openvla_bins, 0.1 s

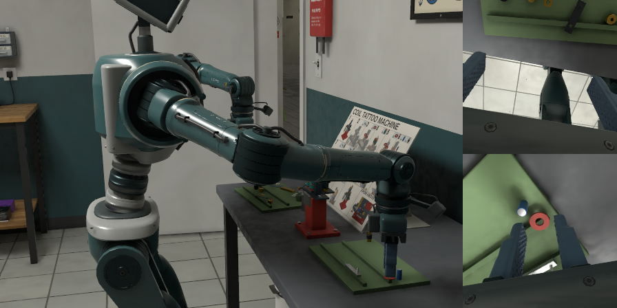R 320 229 1177, 2 98 22, -19 22 -96, 31. L 36 4 1770, 2 98 21, 17 21 -96, 110. Base. Camera 1379, -3 -98 -22

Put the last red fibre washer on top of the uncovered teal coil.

128 131 129 128 128 128 72 128 128 128 128 128 128 255 128 128 128
